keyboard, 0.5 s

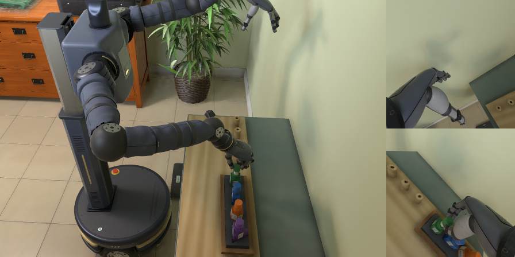R 165 841 760, -1 100 0, 98 1 20, 17, tips 16 31 124, 24 62 126, 6 63 125, -10 43 56, -22 42 51. L 257 534 1175, 0 100 0, -100 0 3, 96, tips 15 12 123, 21 -106 124, 4 -106 125, -13 -107 122, -28 -104 102. Base. Camera 985, 1 66 75, 100 -2 0

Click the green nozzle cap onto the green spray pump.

R> f16 x14 thumb -1 -8 2 index 1 4 1 middle 0 2 1 ring 0 0 1 little 1 -1 1
